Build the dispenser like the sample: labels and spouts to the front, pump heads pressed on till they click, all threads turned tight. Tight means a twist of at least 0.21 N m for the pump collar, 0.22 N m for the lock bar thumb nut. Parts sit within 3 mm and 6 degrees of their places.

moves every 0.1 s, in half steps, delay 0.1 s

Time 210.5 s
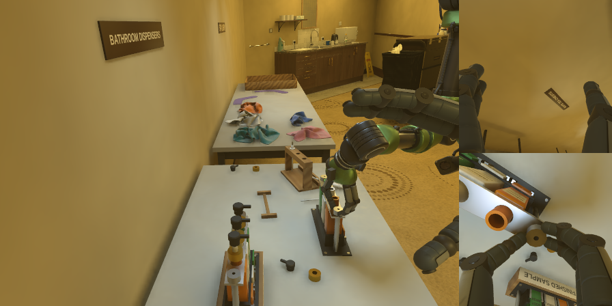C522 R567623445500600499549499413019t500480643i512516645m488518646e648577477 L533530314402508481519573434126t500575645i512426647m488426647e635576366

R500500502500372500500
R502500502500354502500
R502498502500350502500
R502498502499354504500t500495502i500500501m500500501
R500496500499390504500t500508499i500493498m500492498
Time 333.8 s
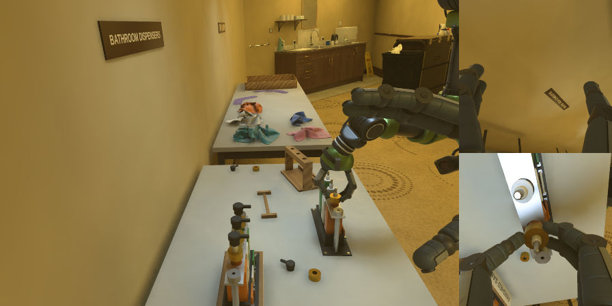C522 R569619457501600499594499466022t500479643i512517645m488519645e663577485 L533530315402508481519573434126t500575645i512426647m488426647e635576366

R500498502502646502500t500514496i500488496m500488496
R500496502502602502500t500505499i500496499m500496499
R500498502502544500500t500500499i500501500m500501500
R502498502502468500500t500499499i500502500m500502500
R502500502502406498500t500499499
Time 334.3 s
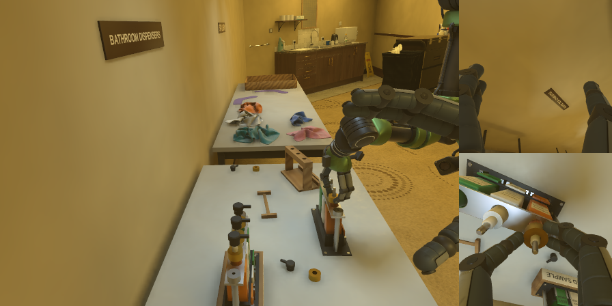C522 R568619457499600500536500407025t500477643i512518646m488521646e651577479 L533530314402508481519573434126t500575645i512426647m488426647e635576366

R504500501500366500500m500501500
R502498502500352500500
R502498502498350502500
R500496502499358504500
R498496500499398504500t500501500
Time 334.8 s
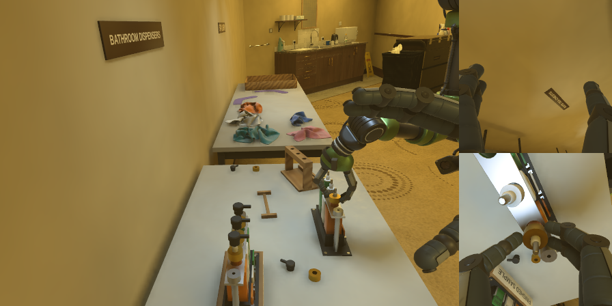C522 R569619457502600500593498464029t500475643i512520646m488522646e662577485 L533530314402508481519573434126t500575645i512426647m488426647e635576366

R498496500
hold
R502498502500494502500
Rt500501500
hold
